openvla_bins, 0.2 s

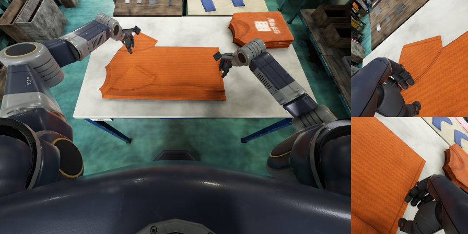R 243 -233 701, 0 44 90, -1 -90 44, 31, tips 15 24 124, 21 70 125, 4 70 125, -12 71 122, -28 73 109. L -248 -385 758, 0 36 93, 0 93 -36, 32, tips 15 -23 124, 21 -70 125, 4 -71 125, -12 -71 122, -28 -73 109. Base. Head 0 69. Camera 1452, 0 -36 -93

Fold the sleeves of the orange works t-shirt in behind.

128 129 127 128 128 128 84 128 128 128 128 128 128 128 128 128 128 128 128 128 128 128 128 129 127 128 128 128 85 128 128 128 128 128 128 128 128 128 128 128 128 128 128 128 141 128 128 128 128
